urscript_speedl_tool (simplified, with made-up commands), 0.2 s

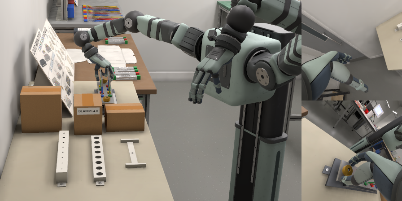R -183 651 2129, 1 100 0, 96 -1 -27, 42, tips 13 12 105, 20 67 106, 6 67 105, -9 34 55. L 151 387 1173, 0 100 0, 72 0 69, 81, tips 13 10 103, 18 -89 104, 3 -89 105, -11 -90 102. Base. Camera 718, 1 33 94, 100 -4 0

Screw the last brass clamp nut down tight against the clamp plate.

right: speedl(in_tool([0.000, 0.000, 0.000, 0.00, 0.00, 0.00]), a=5)
right: rq_move(132)
right: set_thumb([0.001, 0.014, 0.000])
right: set_index([0.000, -0.015, 0.000])
right: set_middle([0.000, -0.010, 0.000])
right: set_ring([0.000, 0.000, 0.000])
left: speedl(in_tool([0.002, 0.001, -0.001, 0.00, 0.00, 0.00]), a=5)
left: rq_move(0)
left: set_thumb([0.000, 0.000, 0.000])
left: set_index([0.000, 0.000, 0.000])
left: set_middle([0.000, 0.000, 0.000])
left: set_ring([0.000, 0.000, 0.000])
set_base([0.000, 0.000, 0.00])
